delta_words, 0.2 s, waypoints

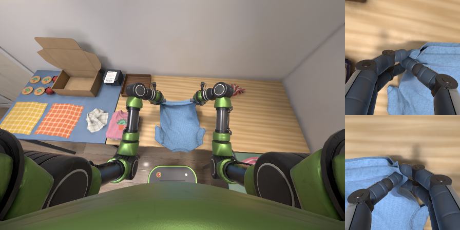R 155 698 448, -5 94 33, 100 4 1, 0, tips 0 -8 145, 12 4 147, -12 4 146. L -89 700 448, 5 94 32, 100 -4 -2, 0, tips 0 8 144, 12 -1 146, -12 -2 146. Base. Head 0 63. Camera 852, 0 89 45, 100 0 0

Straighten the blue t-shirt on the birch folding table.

R right 1 down 29 away 33 tipnear 5 cw 1t500529482i500477486m500477487 L right 1 down 29 away 34 tipnear 5 tipleft 1t500473483i500524486m500521487
